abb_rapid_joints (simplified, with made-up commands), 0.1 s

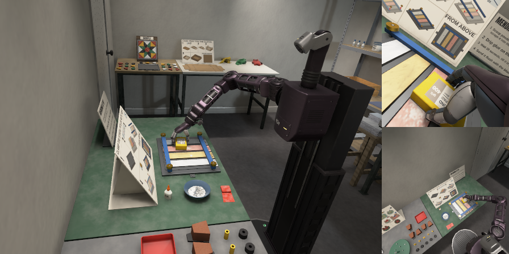R joints 77 68 -112 95 56 -21 53, 501 -306 43, 0 19 -98, 100 4 1, 53, tips 19 5 104, 17 71 105, 4 70 105, -11 68 102, -23 66 92. Torso joints 692. Base. Camera 721 868 765, -20 -86 -46, -98 19 7
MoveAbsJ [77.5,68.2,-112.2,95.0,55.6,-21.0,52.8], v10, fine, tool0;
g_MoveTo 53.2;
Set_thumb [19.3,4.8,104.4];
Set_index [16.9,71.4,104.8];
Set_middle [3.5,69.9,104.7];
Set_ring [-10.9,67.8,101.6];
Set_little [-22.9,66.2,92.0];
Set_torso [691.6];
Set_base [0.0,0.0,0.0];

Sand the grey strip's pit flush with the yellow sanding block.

MoveAbsJ [72.2,73.5,-109.0,102.5,45.2,-22.8,60.1], v300, fine, tool0;
g_MoveTo 38.6;
Set_thumb [16.0,45.7,94.5];
Set_index [17.6,48.9,102.2];
Set_middle [3.4,59.7,103.2];
Set_ring [-10.6,62.5,101.1];
Set_little [-22.9,65.4,92.1];
Set_base [0.4,0.0,0.0];
